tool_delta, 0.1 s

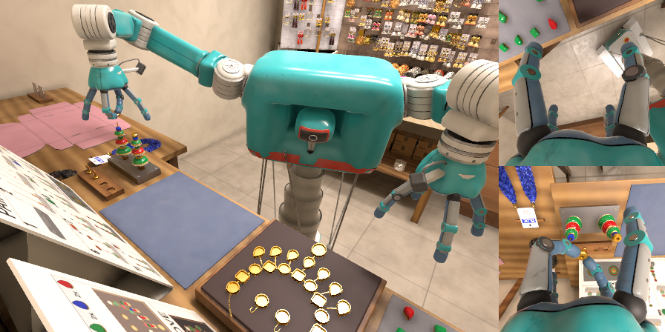R -328 281 671, 1 100 -1, 6 -1 -100, 10, tips 0 -12 110, 75 0 122, 0 11 111, -76 0 122. L 301 310 343, 0 100 1, -97 0 25, 126, tips 0 73 123, 73 0 123, 0 -73 123, -73 0 123. Base. Camera 431, 2 53 85, 100 -3 0

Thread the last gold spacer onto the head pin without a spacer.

R491482511500500496490t500506496i501500500m500492495r500500500 L500500500 B500500500
